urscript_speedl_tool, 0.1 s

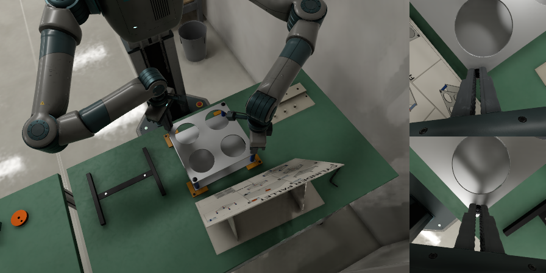R -208 910 556, 0 100 0, -39 0 -92, 8. L 108 910 447, 0 100 -1, 7 1 100, 8. Base. Camera 1013, -7 87 48, 100 7 0

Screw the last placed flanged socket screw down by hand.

speedl(in_tool([0.000, 0.000, 0.000, 0.01, -0.01, 2.06]), a=5) # right
rq_move(255) # right
speedl(in_tool([-0.006, 0.000, 0.002, -0.04, 0.01, 2.05]), a=5) # left
rq_move(255) # left
set_base([0.000, 0.000, 0.00])
